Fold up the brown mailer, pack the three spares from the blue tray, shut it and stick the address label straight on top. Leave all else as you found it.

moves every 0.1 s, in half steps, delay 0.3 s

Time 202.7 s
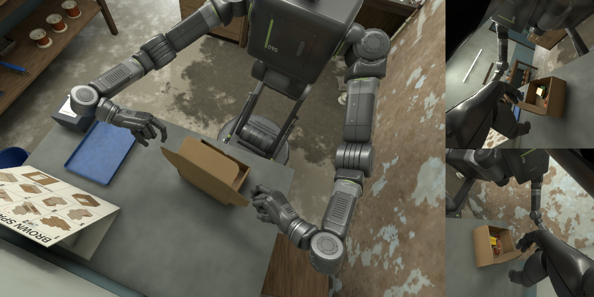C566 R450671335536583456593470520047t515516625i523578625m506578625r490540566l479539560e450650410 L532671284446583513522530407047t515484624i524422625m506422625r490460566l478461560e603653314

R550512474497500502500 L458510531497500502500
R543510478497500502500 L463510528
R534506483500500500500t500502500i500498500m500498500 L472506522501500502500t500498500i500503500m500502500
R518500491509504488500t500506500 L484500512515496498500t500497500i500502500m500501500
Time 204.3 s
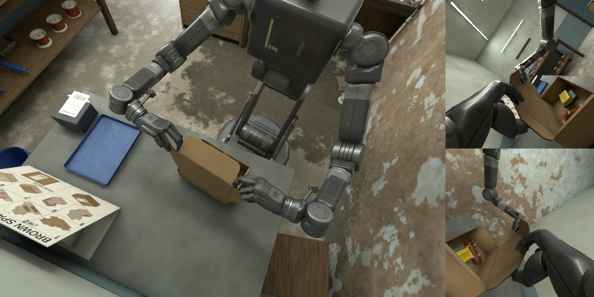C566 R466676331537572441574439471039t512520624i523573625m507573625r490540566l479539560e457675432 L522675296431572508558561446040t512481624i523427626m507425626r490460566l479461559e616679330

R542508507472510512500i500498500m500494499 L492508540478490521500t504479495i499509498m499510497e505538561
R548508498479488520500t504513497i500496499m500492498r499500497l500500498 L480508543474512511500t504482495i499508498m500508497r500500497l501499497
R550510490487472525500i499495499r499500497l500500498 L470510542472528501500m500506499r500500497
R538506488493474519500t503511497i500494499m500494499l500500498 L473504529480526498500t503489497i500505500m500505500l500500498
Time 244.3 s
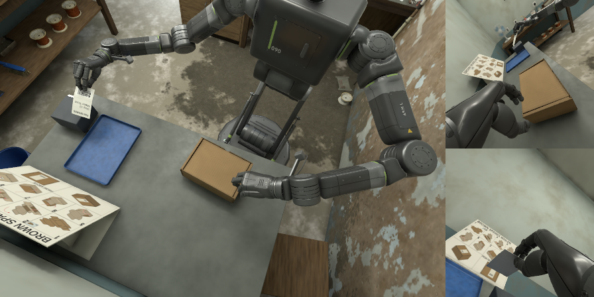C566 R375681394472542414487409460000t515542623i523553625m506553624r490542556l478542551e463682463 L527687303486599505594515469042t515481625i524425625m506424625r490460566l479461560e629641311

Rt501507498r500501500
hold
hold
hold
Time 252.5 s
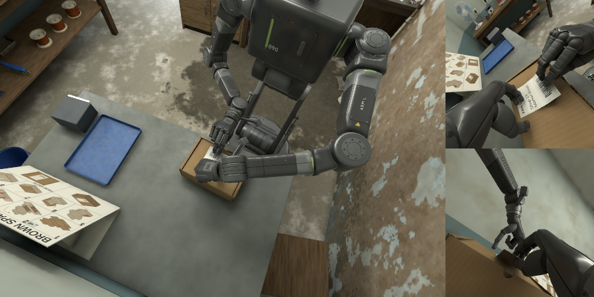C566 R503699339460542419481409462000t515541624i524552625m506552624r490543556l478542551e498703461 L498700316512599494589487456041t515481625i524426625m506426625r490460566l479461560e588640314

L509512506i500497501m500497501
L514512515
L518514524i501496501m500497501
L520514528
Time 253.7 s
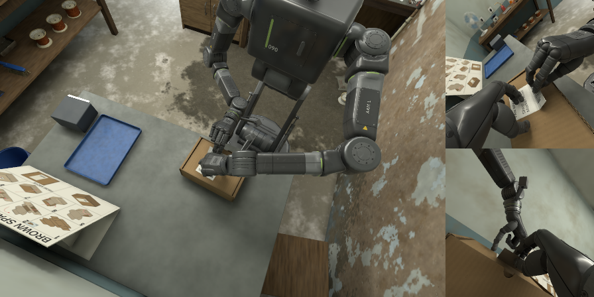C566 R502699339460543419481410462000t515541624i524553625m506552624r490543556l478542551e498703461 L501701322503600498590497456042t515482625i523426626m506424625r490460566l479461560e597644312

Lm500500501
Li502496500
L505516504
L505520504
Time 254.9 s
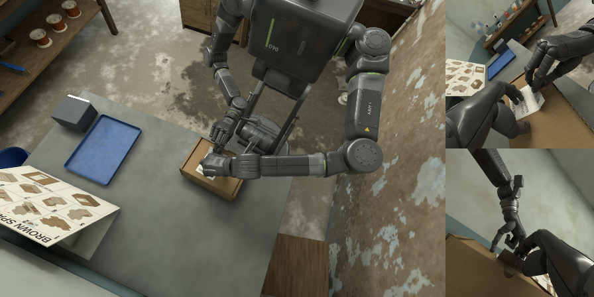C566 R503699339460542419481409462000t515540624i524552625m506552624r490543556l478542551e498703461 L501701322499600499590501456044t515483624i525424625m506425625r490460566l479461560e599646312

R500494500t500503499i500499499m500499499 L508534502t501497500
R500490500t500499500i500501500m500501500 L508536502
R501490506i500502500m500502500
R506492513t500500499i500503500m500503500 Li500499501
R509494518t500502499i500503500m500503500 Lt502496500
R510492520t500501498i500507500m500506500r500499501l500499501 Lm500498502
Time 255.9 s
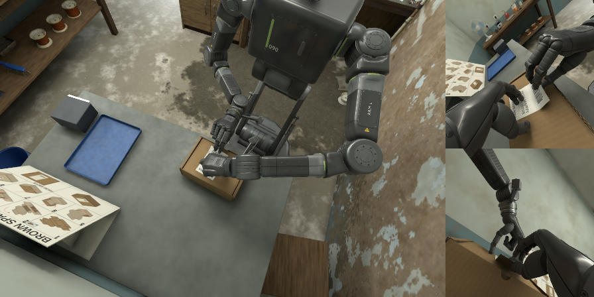C566 R504697341460542419481409462012t515529626i524557625m506556624r490543556l478542551e499702463 L501701322499600500590501456043t515482624i524424625m507425625r490460566l479461560e599646312

R503486538t499509497m500501500r500498504 L507538496t500499501i499500500
R489476551502498499500t499506497i500503500m500504500l500501503 Lt499499501m499497502
R461470559504488500500t497502497i500508500m500509500r500500502e436462563
R434472557506478499500t498496500r500500502e396436572 Lt494503501i499502500m498498502
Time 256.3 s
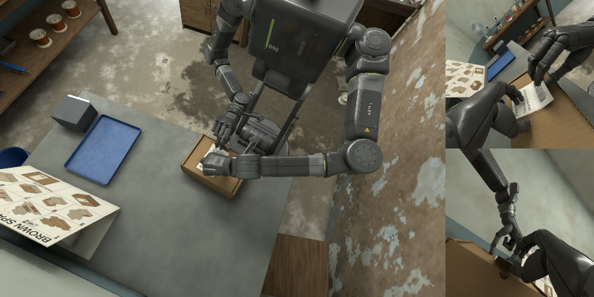C566 R505697344459542419481409463020t516526625i524561625m506561625r490541561l478539556e499702465 L501701323498600501589502455041t517480624i524424626m507425625r490460566l479461560e599646312

R413474545508472497500t500493502l501499501 Lt494504500
R403470541508470497500 Lt494504500i500503499
R403468541508470497500 Lt493504500
R406468542506472499500 Lt492504500
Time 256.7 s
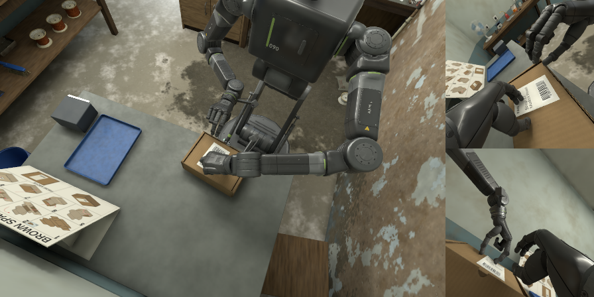C566 R499691356466543416484410460024t515529622i524568625m506568625r490540565l478540559e487695477 L501701324498600500590502456040t519478625i523423626m507424625r490460566l479461560e599646313

R413472538506474499500 Lt492505500i501501500
R425476530506478499500 Lt491505500i501500500m499496502
R456484516503486498500r500501501
Lt490505500
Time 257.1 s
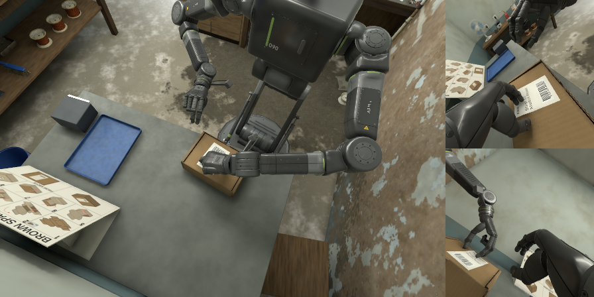C566 R480685365485547413492412453030t515524624i524569625m506570625r490540565l479539560e462669489 L501701324499600500590501456039t518479624i523425625m506425625r490460566l479461560e598646313

R499500494 Lt489506501i501499501m499495503
hold
Lt488507500i501499501
hold
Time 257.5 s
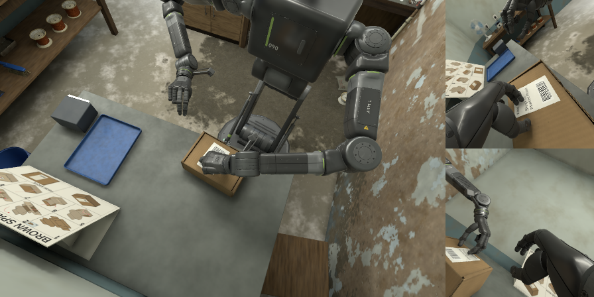C566 R471682370495550413497413450030t515524624i524569625m506570625r490540566l479539560e453650492 L501701324499600500590501456039t518480624i523426625m506426624r490460566l479461560e598646313

Lt488508499
R499502491 L510538486i500498500m500495503
R498504489 Lm500494503
R499502491 Lt493506500
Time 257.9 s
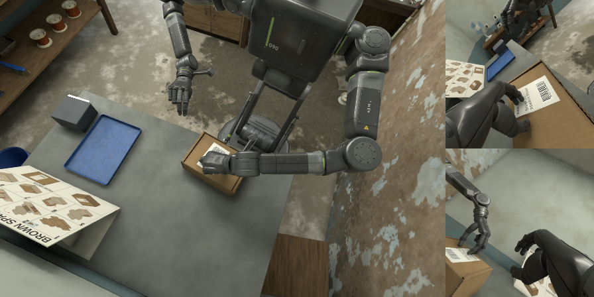C566 R471682370495550413497413451030t515524624i524569625m506570625r490540566l479539560e453650492 L501701324499600500590501456040t515480624i524426626m506425625r490460566l479461560e598646312

hold
hold
Lt494506501
L509526488497502488500i500498500
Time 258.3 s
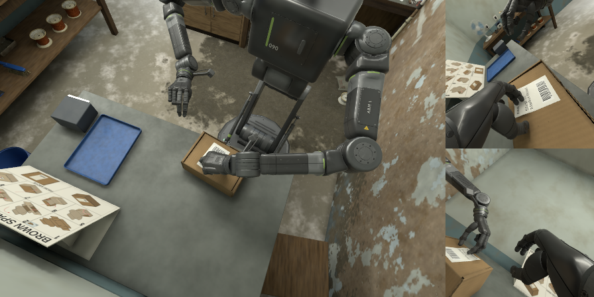C566 R471682369495550413497413451030t515524624i524569625m506570625r490540566l479539560e453652491 L501701324498600500590501456042t513482624i524425625m506425625r490460566l479461560e599646312

L507510489493506481500t495506501m500494503
L504502491491506478500t501502500
L503498493491506478500t506496500i499501500m499496503
L509502504494504483500t506495499
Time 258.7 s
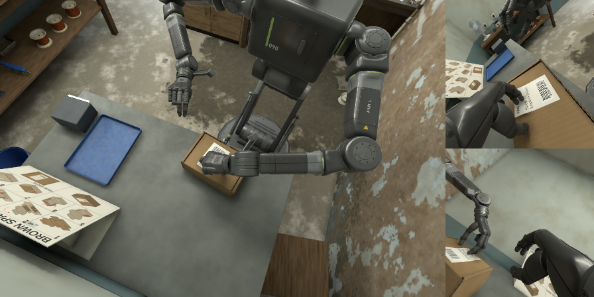C566 R471682369495550413497413450030t515524624i524569625m506570625r490540566l479539560e453652491 L501701323502600498589498455048t508486625i524423625m507423625r490460566l479461560e598645312

L517508516t504496499i500501500m498499501
L522512524
L527512528m501500500
L526510531m501500500
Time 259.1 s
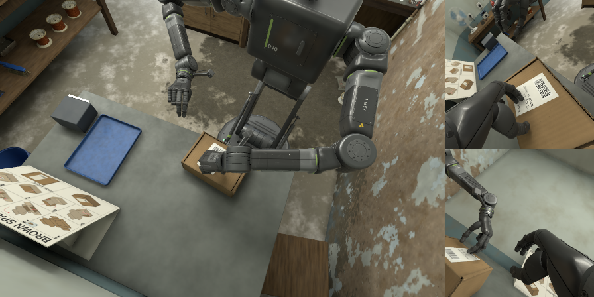C566 R470682369495550413497413450030t515524624i524569625m506570625r490540566l479539560e453651491 L502700323513599493586485452046t513483625i523424625m505421627r490460566l479461560e592641313

L523508530
L523508530m501498501
L523508530m502498501
L523508530
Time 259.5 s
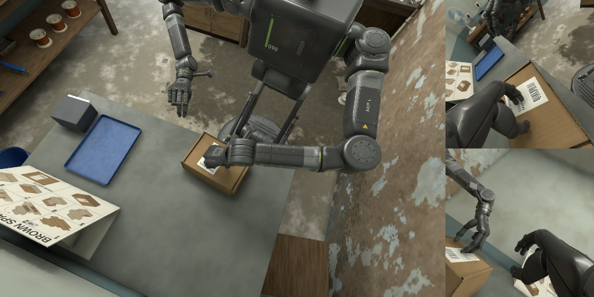C566 R471682369495550413497413450030t515524624i524569625m506570625r490540566l479539560e453651491 L506700329513599492586485452042t514482624i524424625m505425625r490460566l479461560e595641312

L523510530
L523510530m501497501
L523510530
L519510523
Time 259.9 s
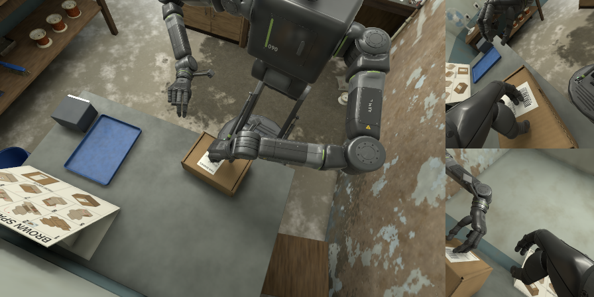C566 R470682369495550413497413450030t515524624i524569625m506570625r490540566l479539560e453651491 L509701335513599492586485452042t514482624i524425625m506425625r490460566l479461560e598641311

Lm501496502
hold
hold
L506510499m501495502
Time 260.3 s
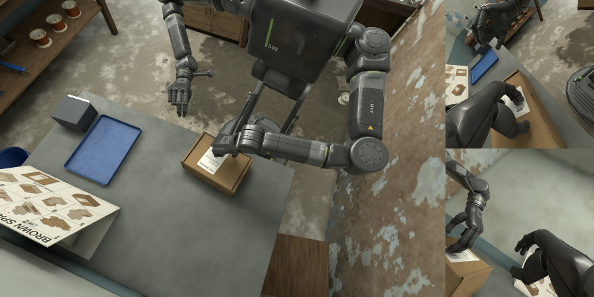C566 R470682369495550413497413450030t515524624i524569625m506570625r490540566l479539560e453651491 L512701339513599493586485452041t514482624i523425625m506426625r490460566l479461560e600642311

L498510489
L491508478
L485508469i500498501m500494502
L483510466m499493502
L483510466
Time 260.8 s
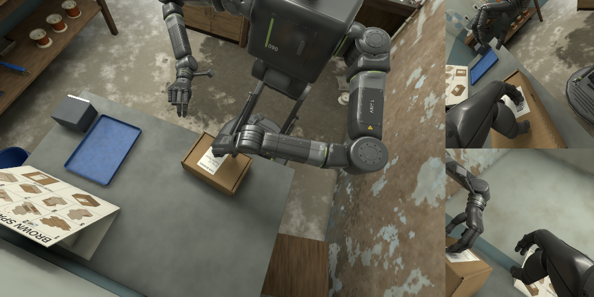C566 R471682369495550413497413450030t515524624i524569625m506570625r490540566l479539560e453651491 L511701339513599493586485452041t514482624i524426625m507426625r490460566l479461560e600642311

L483510466
L483510466i500497500m499494501
L483510466m498494502
L482510464
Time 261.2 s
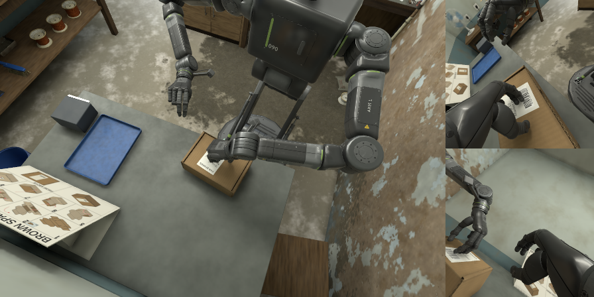C566 R471682369495550413497413450030t515524624i524569625m506570625r490540566l479539560e453651492 L507701333513599493586485451042t514482624i524425626m507425625r490460566l479461560e597642312

L483510466499500498500i499498500
L483510466
L485510469i499499500
L492510479
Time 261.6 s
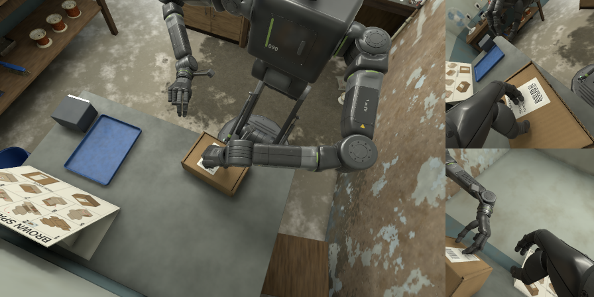C566 R471682369495550413497413450030t515524624i524569625m506570625r490540566l479539560e453651492 L503700327513599493586485451043t514482624i524424625m506424625r490460566l479461560e594643313

hold
Lm500495502
hold
Li500500501
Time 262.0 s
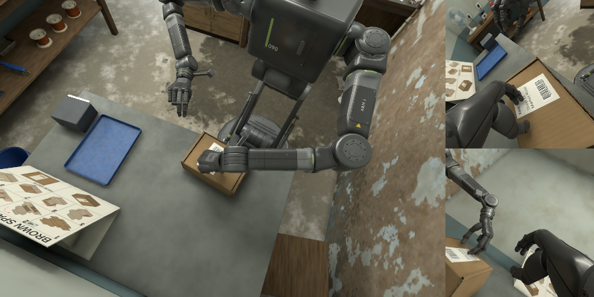C566 R471682369495550413497413450030t515524624i524569625m506570625r490540566l479539560e453651491 L500700323513599493586486451043t514482624i523424625m506424625r490460566l479461560e590643314

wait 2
L506496494m500495502
L509474492
L524452485501496502500i500501499
L545440477504492507500m500502499
L569448467506490513500m500504498
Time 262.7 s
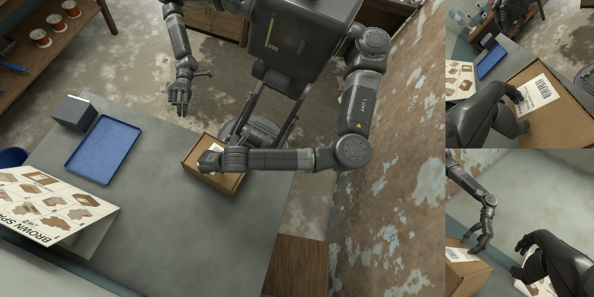C566 R470682369495550413497413450030t515524624i524569625m506570625r490540566l479539560e453651491 L501699323513599493586485451044t514482624i523424626m506421627r490460566l479461560e590643313

L585458459506488517500m500504498e611494485
L595468455507486519500m500503499e623498494
L594470454509484518500e623498504
L594472454509484518500
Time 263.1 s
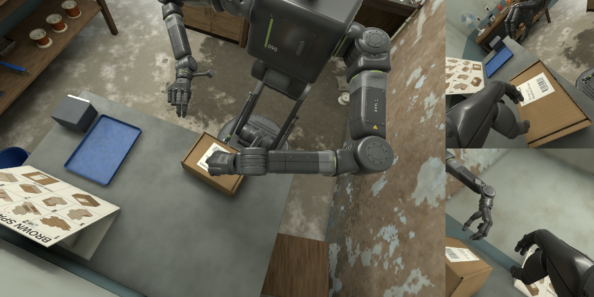C566 R470682368495550413497413450030t515524624i524569625m506570625r490540566l479539560e453651491 L510689318507600496589492456043t514482624i523425625m506423626r490460566l479461560e601639310

L592474455509486518500
L587476458508488516500
L577478461507488515500
L552484474504492510500
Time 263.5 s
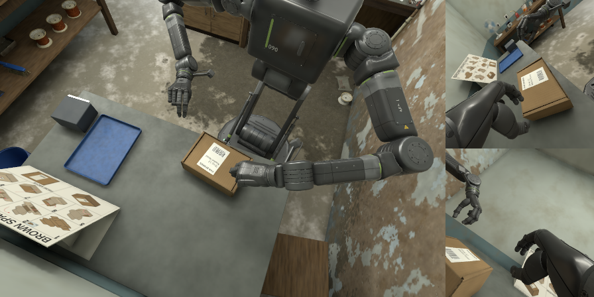C566 R470682368495550413497413450030t515524624i524569625m506570625r490540566l479539560e453651491 L529683308494600502594506466042t514482624i523425625m506425625r490460566l479461560e627639311

L523492488
hold
hold
hold
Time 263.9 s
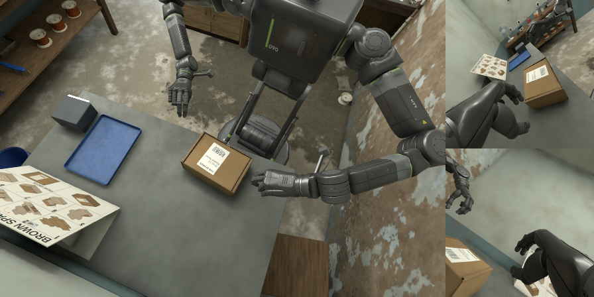C566 R471682369495550413497413450030t515524624i524569625m506570625r490540566l479539560e453651491 L542679302484599504595516473042t514482624i523425625m506425625r490460566l479461560e644639316

hold
L482506521499504498500m500501500
L461514543500510496500t501498500i500501500r500500499e467502488
L444520561497514492500t501492499i500504499m500504499r500500498l500500498e446504482
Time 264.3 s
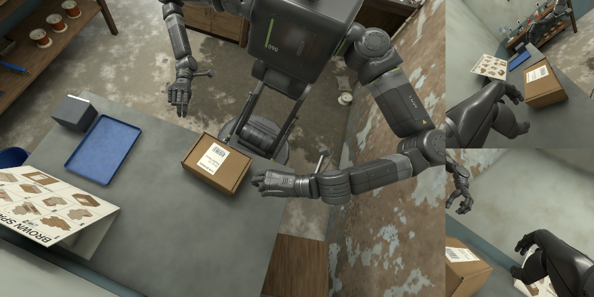C566 R470682368495550413497413450030t515524624i524569625m506570625r490540566l479539560e453651491 L542679302485599505595516473042t514482624i523425625m506425625r490460566l479461560e644639316

L433522567496516490500t501499500i500501500m500501500r500500499l501500500e436506481
L429526575495516492500t501493499i500504500m500504499r500500499l501500499e426510483
L428524578496518493500t500503501i500499501m500499501r500500501l500500501e418510485
L428526578496518493500e413510488
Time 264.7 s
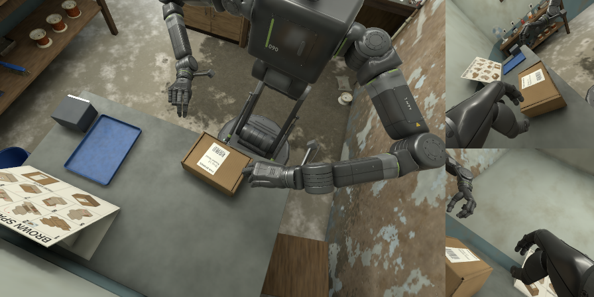C566 R471682368495550413497413450030t515524624i524569625m506570625r490540566l479539560e453651492 L534682311489599504593512466035t515477624i523427625m506427625r490460565l478461559e638640314

L430526577496518490500l500500501
L432526576496516490500m500499500
L434528572496516493500
L446538557497514495500
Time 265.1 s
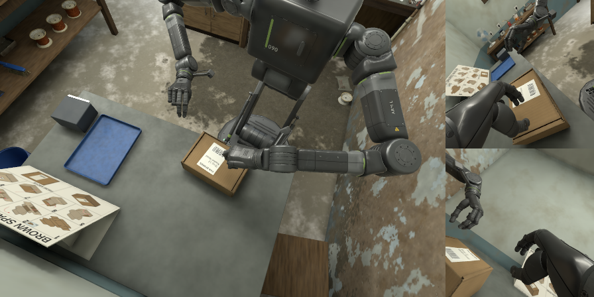C566 R470682369495550413497413450030t515524624i524569625m506570625r490540566l479539560e453651491 L519688327495600502589505454037t515479624i523427626m506427625r490460566l478461560e621642310

L464548541498510497500
L485548521499504498500
L497542507
L502524499
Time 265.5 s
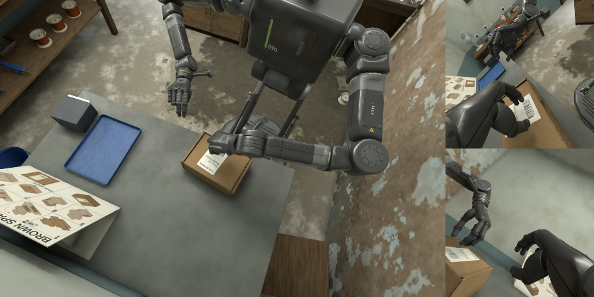C566 R470682369495550413497413450030t515524624i524569625m506570625r490540566l479539560e453651491 L506695340501600500583499445039t515480624i523427626m506426625r490460566l479461560e602645311

hold
hold
Lm500498501
hold
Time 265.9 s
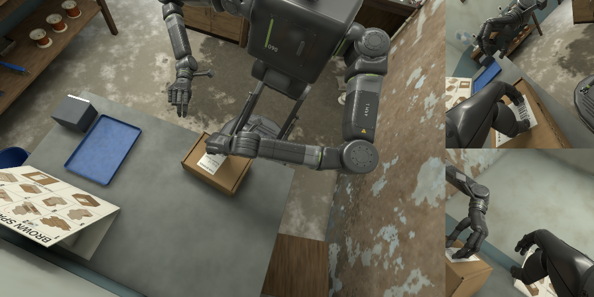C566 R471682369495550413497413450030t515524624i524569625m506570625r490540566l479539560e453651491 L505702342501600500583499444038t515480624i523427625m506427625r490460566l479461560e599649313

L503508498i501498500
L503512498
L503514498m500497501
hold
R501500497 L500516493t499500500i500498500
L494516483m500496502
L489516474
